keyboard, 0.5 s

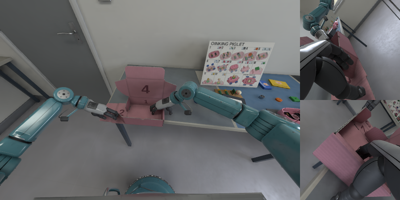R 69 506 326, 3 100 9, -100 3 8, 90, tips 15 -5 124, 21 98 125, 3 101 125. L -223 486 283, 27 96 9, -96 26 13, 55, tips 15 -12 124, 22 -82 125, 4 -81 125. Base. Camera 1284, 0 76 65, 100 0 0

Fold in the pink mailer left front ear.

R> z6 middle 2 -1 -1 L> d69 w21 k10 e9 j2 middle -1 -1 1
